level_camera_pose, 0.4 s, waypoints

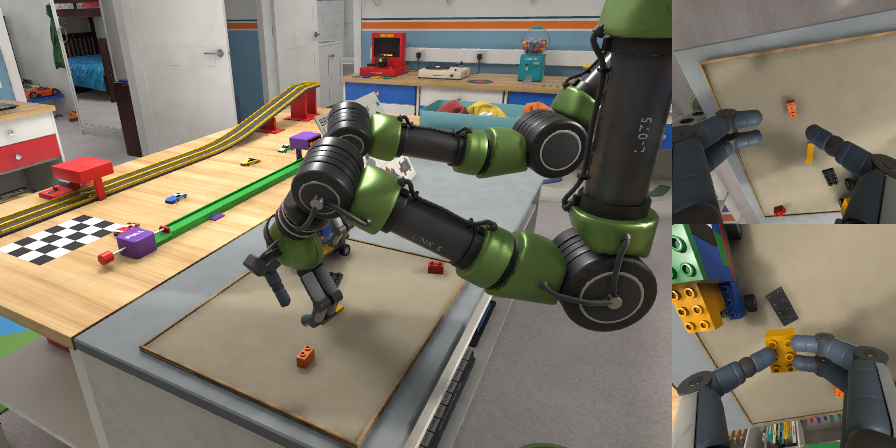R -38 422 848, 1 100 0, 78 -1 -62, 15, tips 0 -17 130, 12 15 131, -12 15 131. L -65 413 598, 0 100 0, -72 0 69, 42, tips 0 30 130, 12 -29 131, -12 -29 131. Base. Camera 533, -1 41 91, 100 3 0
R491605462501600500578499438015t500500500i500500500m500500500 L484603400500600500428500569042t500500500i500500500m500500500 B500500500

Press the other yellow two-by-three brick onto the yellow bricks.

R479599480500600499580500440000t500503499i500498499m500497499
